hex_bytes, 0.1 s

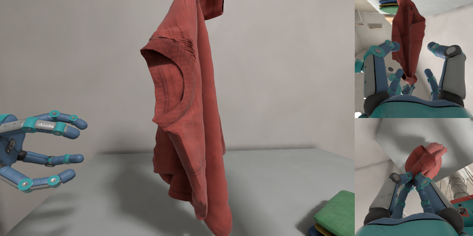R 35 -195 295, -20 91 36, 2 37 -93, 3, tips 0 -9 124, 6 0 127, 0 7 125, -9 0 124. L -164 82 245, 93 16 33, -35 69 64, 69, tips 0 41 123, 41 0 123, 0 -41 123, -41 0 123. Base. Head -3 8. Camera 318, 0 14 99, 100 0 0

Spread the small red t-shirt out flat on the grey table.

7FF80780581D8408B8FFF80080080080080080080080080080080080080B80E80C7F87E87F2728800800800800800800800800800800800800800800800800800
